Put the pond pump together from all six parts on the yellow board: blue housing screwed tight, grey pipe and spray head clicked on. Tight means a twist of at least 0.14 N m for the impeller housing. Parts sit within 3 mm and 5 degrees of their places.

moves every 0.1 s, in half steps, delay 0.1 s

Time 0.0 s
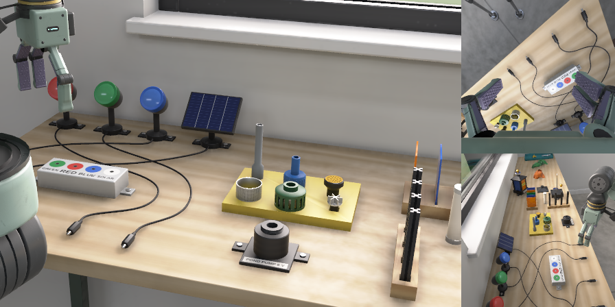C523 R434586502500600500440500580120e373555442

hold
Re499512508
Re499530518
Re499542526
Re500534520
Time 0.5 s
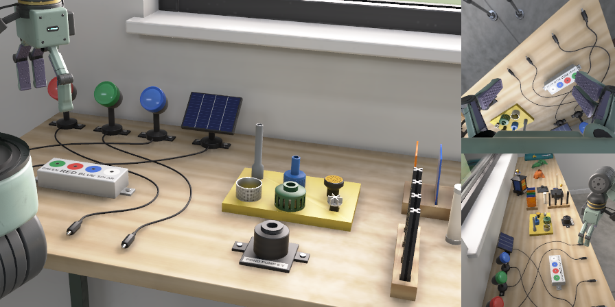C523 R434586501500600500440500580120e373558444

hold
hold
hold
B505500500
B518500500
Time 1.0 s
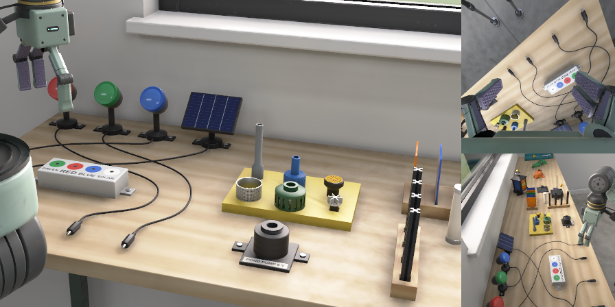C523 R434586502500600500440500580120e373562446

B533500500
B540500500
B535500500
B521500500
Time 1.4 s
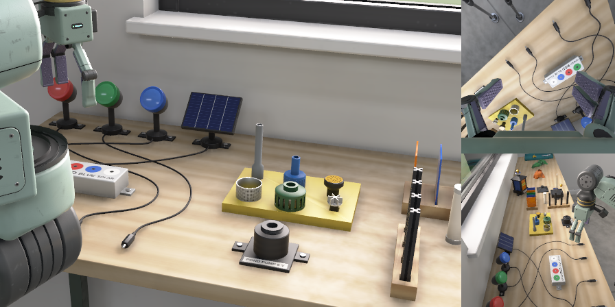C523 R444586509500600500440500580120e382562453

hold
hold
hold
hold
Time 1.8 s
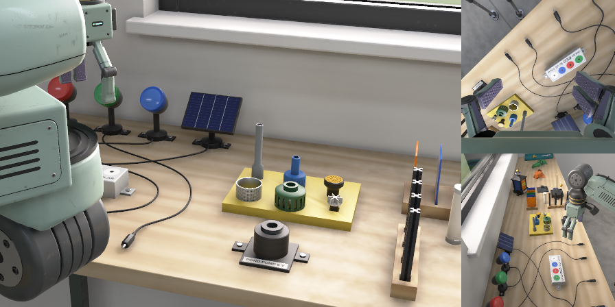C523 R448586512500600500440500580120e387562457

hold
hold
R516504501500496500500e505482496
R536510501500488500500e512466496
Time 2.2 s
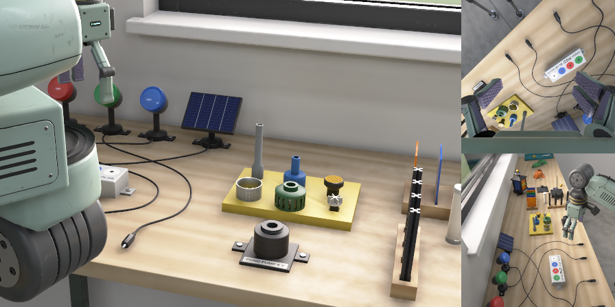C523 R447586512500600500440500580120e386562456

R560518500500480500500e523468510
R578524501500474500500e533478527
R591528501500472500500
R597530499500470500500e549498551
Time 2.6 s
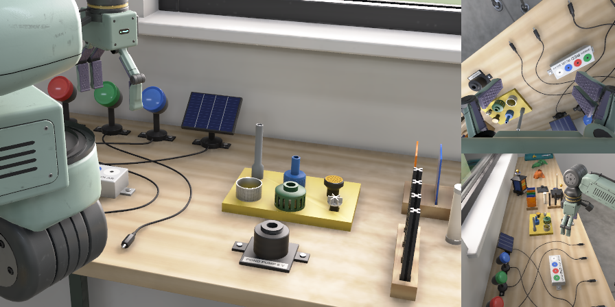C523 R459590512500600500430500571120e392555459

R600530499502470499500e553498550
R598532501502472499500e557492545
R596530500502472499500e559502548
R597530502500470497500
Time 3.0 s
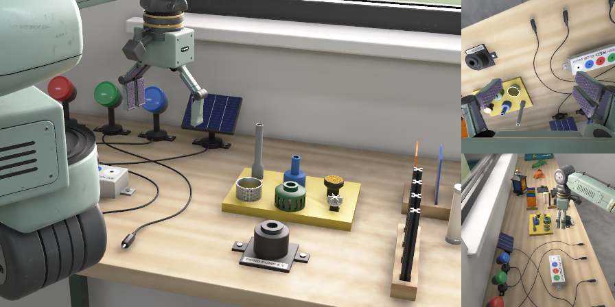C523 R481597512499600500416499554120e404554470

R598532501500470497500
R598534501500470500500
R597532502500470500500e577514542
R594532501502472499500e575530543
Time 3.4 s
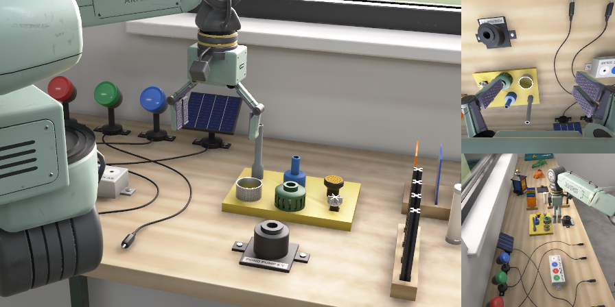C523 R503604512499600500406499533120e420554480

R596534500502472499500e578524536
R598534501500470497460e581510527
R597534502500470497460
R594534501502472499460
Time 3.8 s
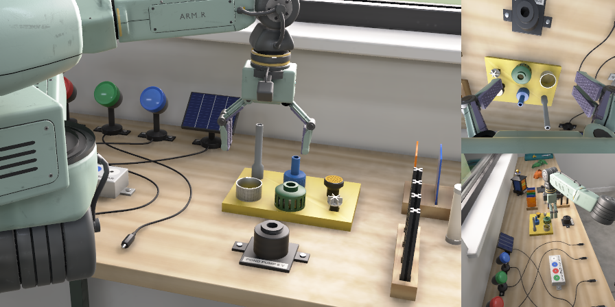C523 R524611512499600499401500511119e438559488

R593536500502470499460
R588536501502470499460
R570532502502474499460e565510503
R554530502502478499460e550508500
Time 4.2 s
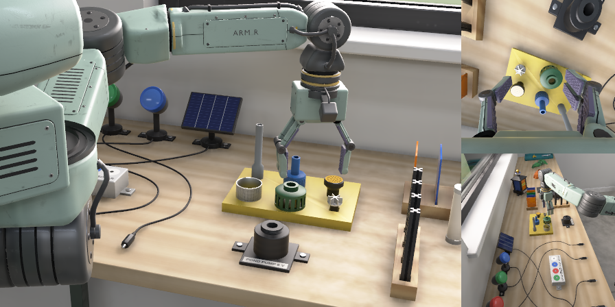C523 R544619511499600500401499489089e457562491

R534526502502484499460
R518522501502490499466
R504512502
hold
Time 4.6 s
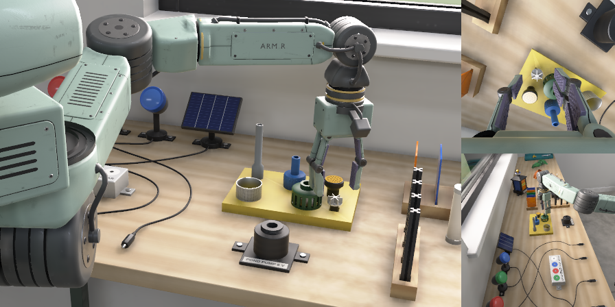C523 R552624511499600500403499476054e465564491

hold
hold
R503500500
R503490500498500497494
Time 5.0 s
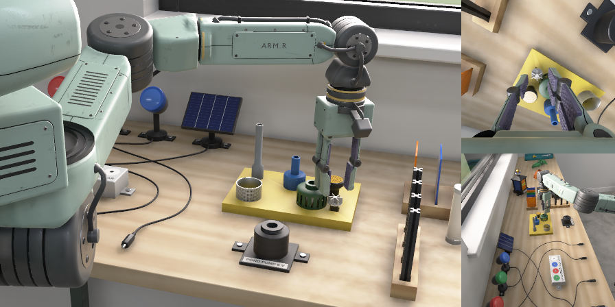C523 R552624511499600501403499476037e465564490

R500486500498490497500
R497488500499474498500
R498494501500442500500e498482494
R501500502500414500500
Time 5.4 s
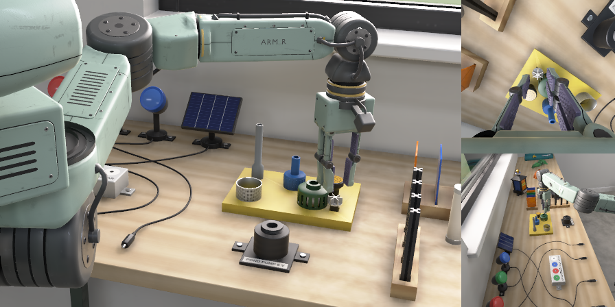C523 R552622511500600500406500467031e465563490

R500500500500402500500
R500500500500400500500e496504501
R500498500502422499500
R500500500500446500500
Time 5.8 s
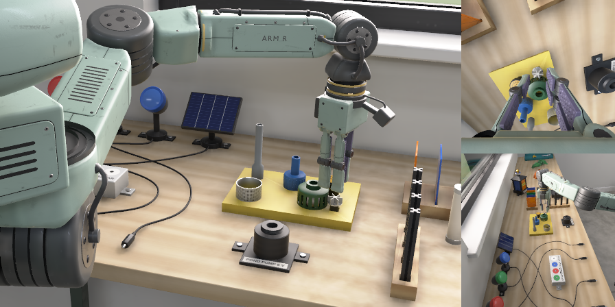C523 R553621511500600500449500414031e465561490

R500500500500472500500
hold
hold
R498506501500500500500
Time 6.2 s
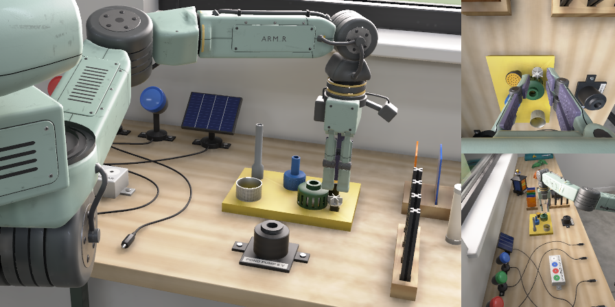C523 R553622511500600500472500404031e465561490

R498514501
R498524501
R500528500
R500528500
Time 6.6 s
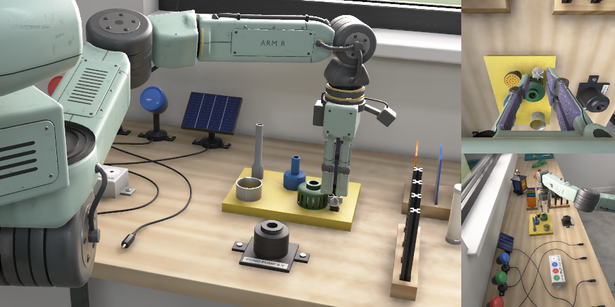C523 R552624512500600500472500404031e465563490

R500524500
R500516500
R500510500
hold
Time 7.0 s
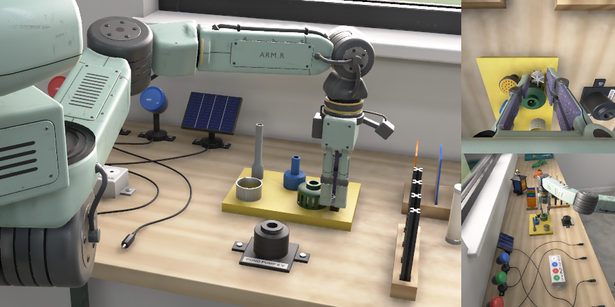C523 R552629512500600500472500404031e465565491

hold
hold
R500500500500500500489
hold
hold
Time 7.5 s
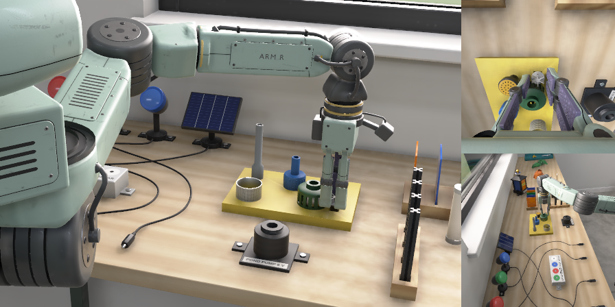C523 R552630512500600500472500404031e465566491

hold
hold
hold
R500492500500500500497
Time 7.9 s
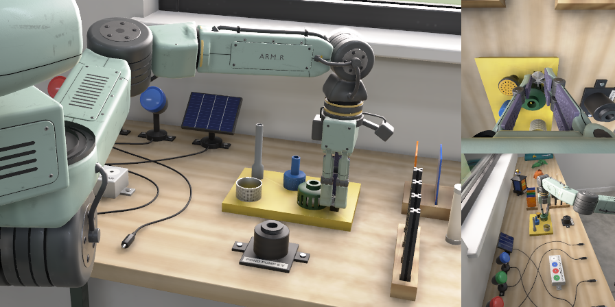C523 R552630512500600500472500404023e465566491

R500476500
R500452500500508500500e498474491
R498428497500526500500e500468490
R491414492500538500500e494466489
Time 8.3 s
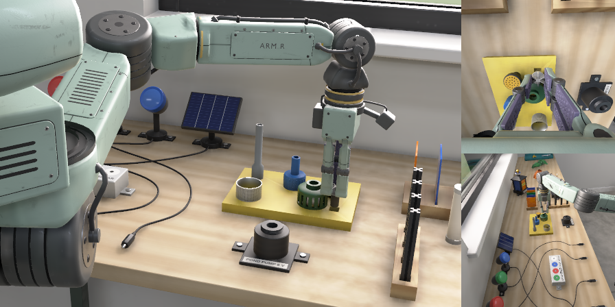C523 R552623512500600500468500405022e465563490

R484410485500540500500e486464488
R475422474500538500500e476466488
R467438463500540500500e466472491
R455460454500542500500e452480493
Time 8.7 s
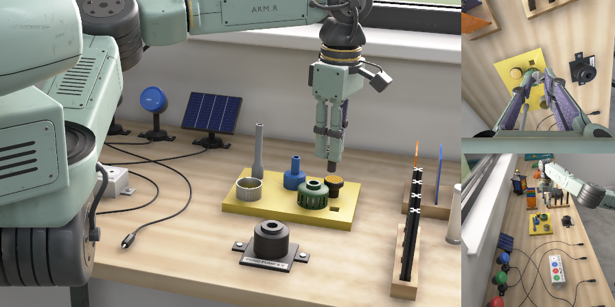C523 R548605507501600500441501420022e461555488

R446482445498540501500e441490495
R440502438498540501500e435500497
R436520433498540501500e432508496
R438534434498540501500
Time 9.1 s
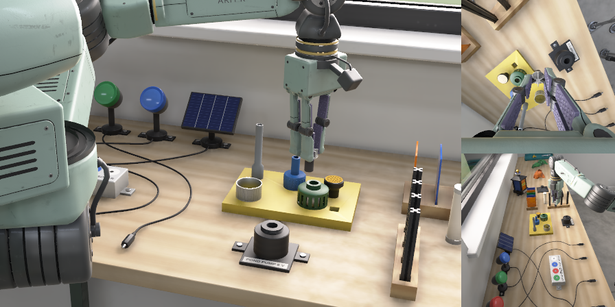C523 R536602495501600501419501442022e448552486

R445542441498540501500
R457546453498538501500
R469544466498534501500
R480536480498524501500
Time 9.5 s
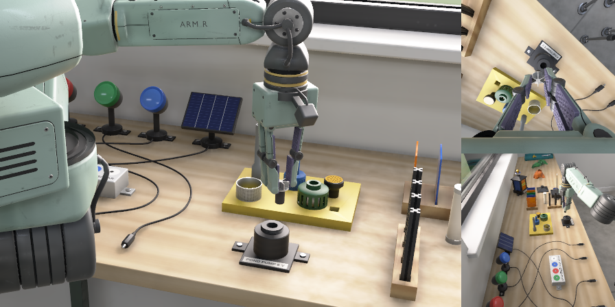C523 R525610483500600501405501468022e436558487

R491530492498512501500
R499520498
hold
R500502500
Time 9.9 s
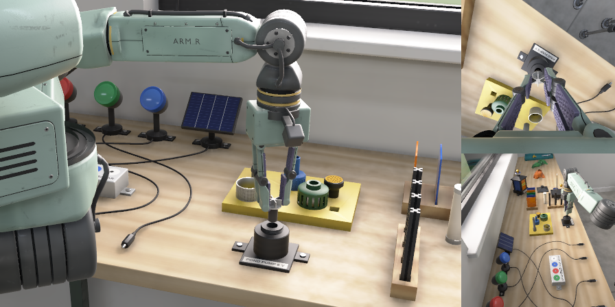C523 R523616481500600500403500476022e433562488

hold
hold
R499504498
R499508498e497498500
R500510500e497498500
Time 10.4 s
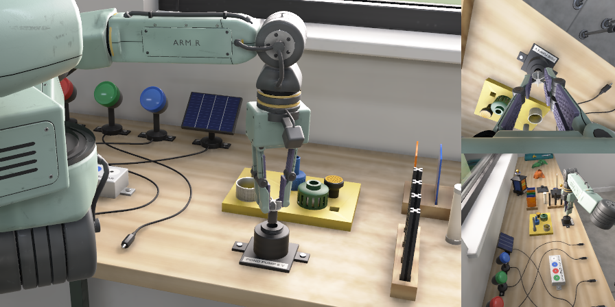C523 R523617481500600500403500476022e433562488

R500510500
R500510500
R500510500
R500514500
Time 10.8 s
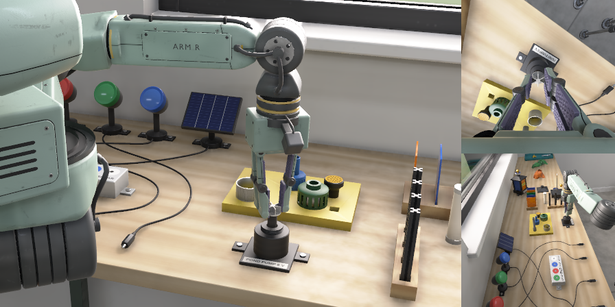C523 R523619481500600500403500476022e433563488

R500518500
R500520500
R500520500
R500514500
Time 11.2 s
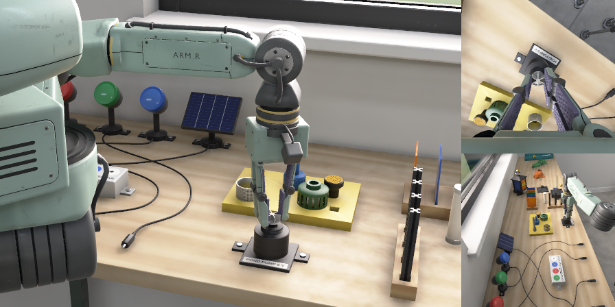C523 R523623481500600500403500476022e433564488

R500508500
hold
hold
R500502500500500500512
hold
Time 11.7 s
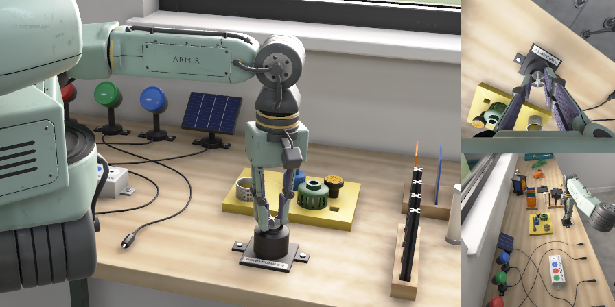C523 R523624481500600500403500476022e433565489

hold
hold
R500490500500498500493
R501474502500496500500
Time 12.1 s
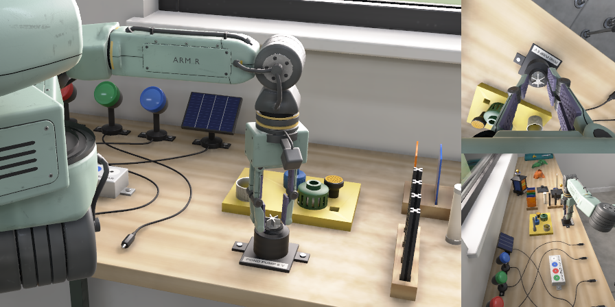C523 R523625481500600500403500476035e433566489

R503456510500492500500
R505444526500488500500e506468491
R511444547500486500500
R518450570500486500500
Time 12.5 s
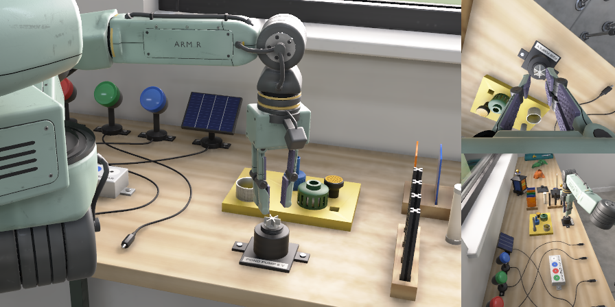C523 R523616484500600500405500470028e433561488

R522466586500486500500
R525480596500484500500
R526492601500484500500e543500507
R526502601503486500500
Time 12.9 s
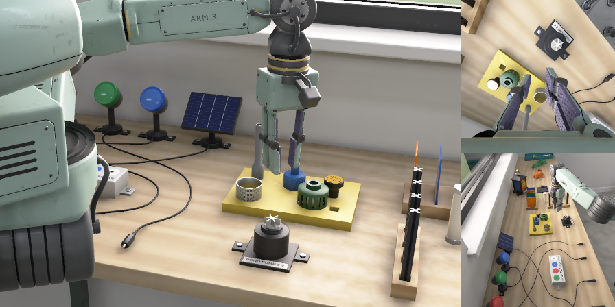C523 R528608502500600499409500460028e440560488

R526510601503486500500
R523518593502486499500
R520522583502486499500
R516526568503486500500
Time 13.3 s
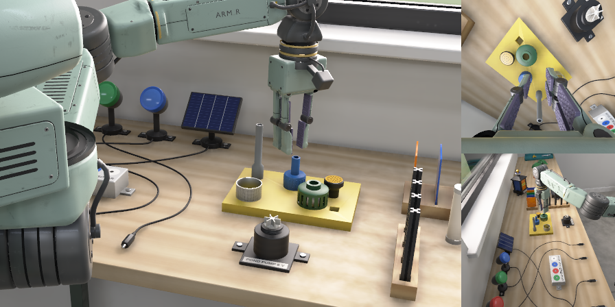C523 R534609523500600499413499450028e451562490

R512526546503488500500e528510504
R507526522e511506502
R503520510
hold
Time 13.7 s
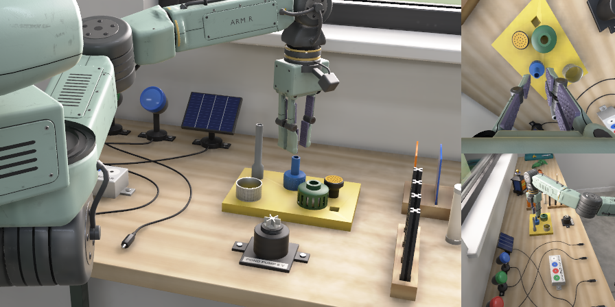C523 R537614533500600499418499443028e458565491

hold
hold
R500510500502498499500
R502524499
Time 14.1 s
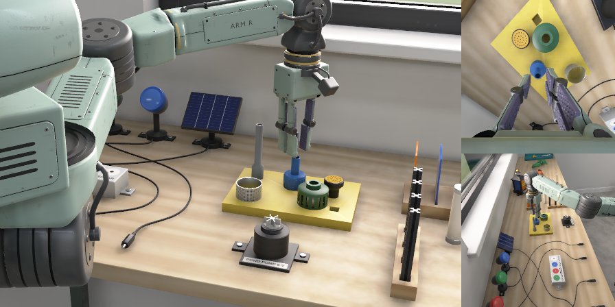C523 R537616534500600500418500443028e458566491

R502534499
R500536500
R500532500
R500520500
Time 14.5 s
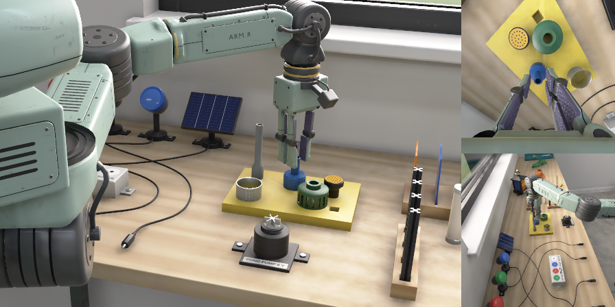C523 R537622534500600500418500442028e457569492

R500512500
R500508500
hold
hold
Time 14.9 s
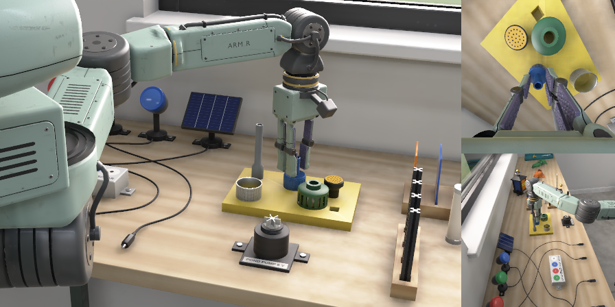C523 R537625534501600500418501442028e456571493

hold
R500500500501500502480
hold
hold
hold
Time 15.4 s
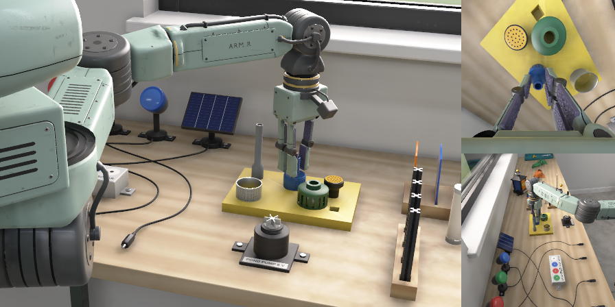C523 R537626534500600501418500442023e456571493

hold
hold
hold
hold
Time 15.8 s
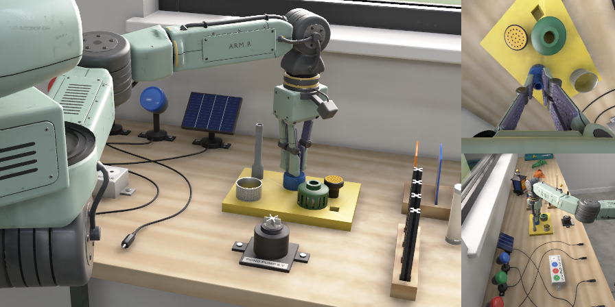C523 R537626534500600501418500442014e456571493

hold
hold
R500492500
R502478499
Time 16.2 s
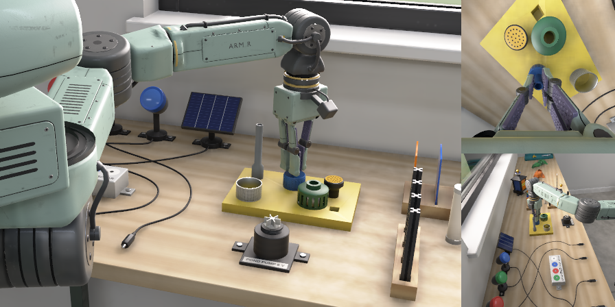C523 R537626534500600501418500442013e456571493

R500456493500498500500e501474494
R497436482500492500500e496462491
R491430469500486500500e486458488
R488438451498486501500e478462487
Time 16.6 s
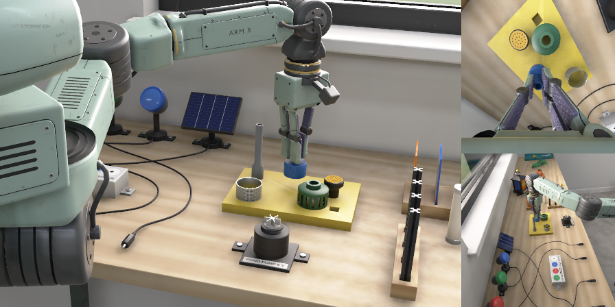C523 R537617532500600501420501440013e456566492

R484450432498486501500e465464487
R478464419498486501500e455470487
R475478408499484498500e449474486
R476492403497484500500e451478485
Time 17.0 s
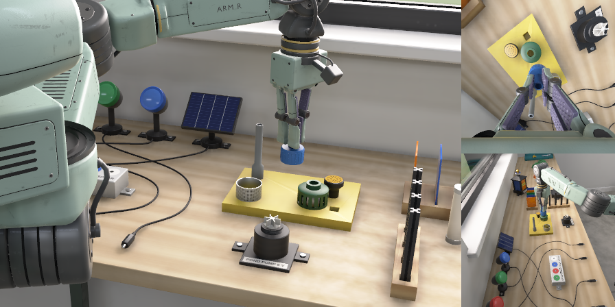C523 R533606518500600501427501432013e449558489

R476502403498486501500
R477512404498486501500e462506496
R477520410497486500500e467524503
R478526419497486500500e471520502
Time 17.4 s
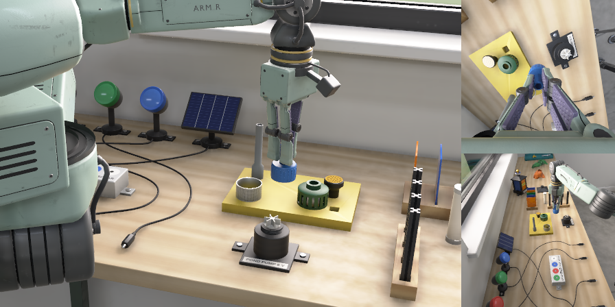C523 R528605497500600502435501424013e439555486

R484530432498486501500
R488528451498486501500
R493528470497490500500
R498526487
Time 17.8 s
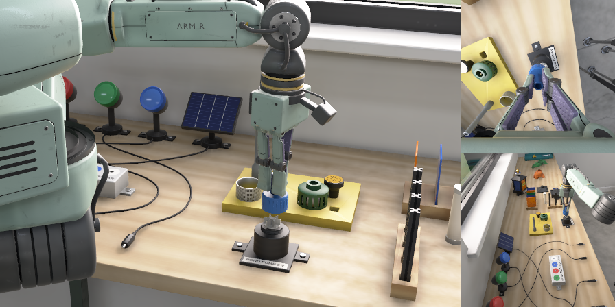C523 R524611483499600501443501418013e434557486

R500518497
R500508500
R500502500
hold
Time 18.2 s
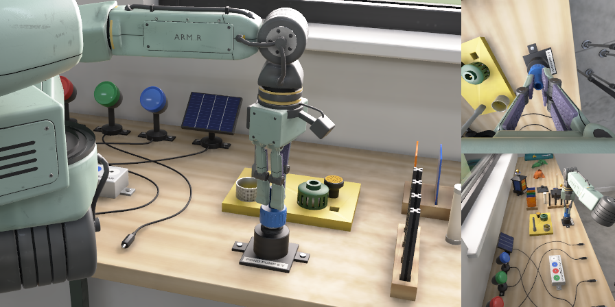C523 R523615481500600500445500417013e433559487

hold
R498504501
R498508501
R498510501
R501510502
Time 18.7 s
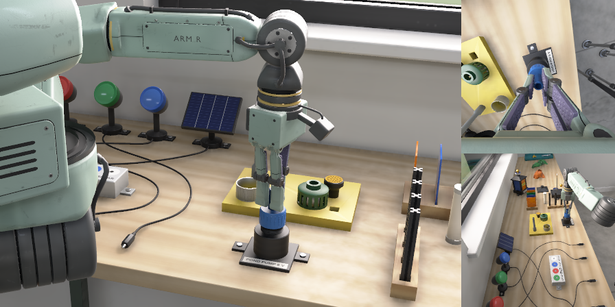C523 R523616481500600500445500417013e433560487

R500510500
R500508500
R500504500
hold
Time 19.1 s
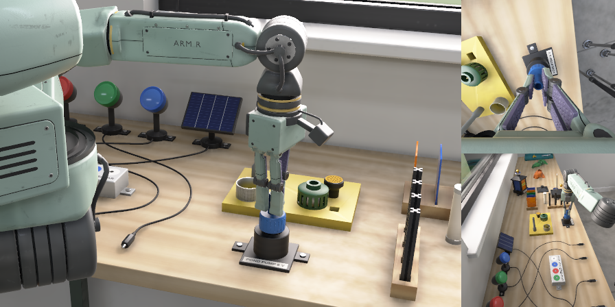C523 R523618481500600500445500417013e433561487

hold
R500502500500544500500e501512504
R500502500500588500500
R500502500500606500500e504536512
R500502500500606500500
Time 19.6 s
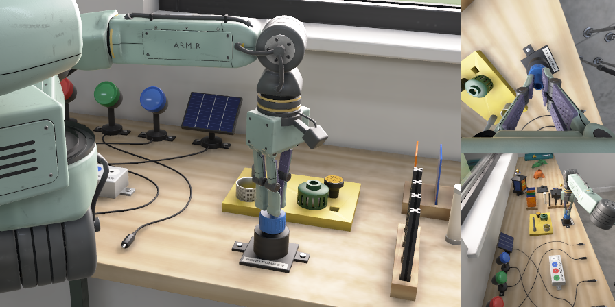C523 R523618481500600500422500438013e433564488

R500502500501606502500
R500502500501606502500e507532510
R500502500500606500500
R500502500501604502500e504506502
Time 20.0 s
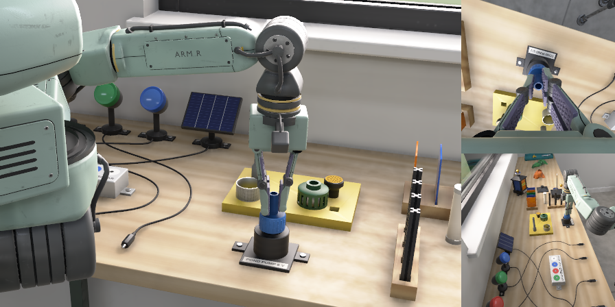C523 R523618481500600500401500513013e435571491

R500502500501606502500e499492498
R500502500500604500500e500502500
R500502500501604502500e500498500
R500502500501606502500e499492498
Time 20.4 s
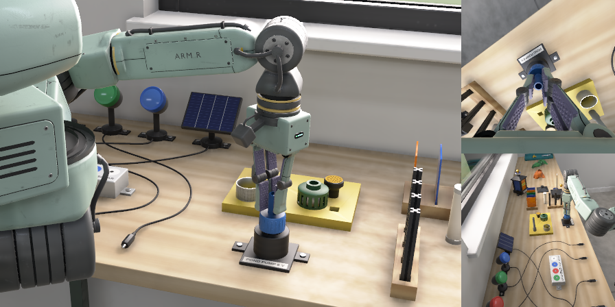C523 R523618481500600500439500579013e435573491

R500502500501606502500
R500502500501606502500e503500500
R500502500500606500500e498490497
R500502500500604500500
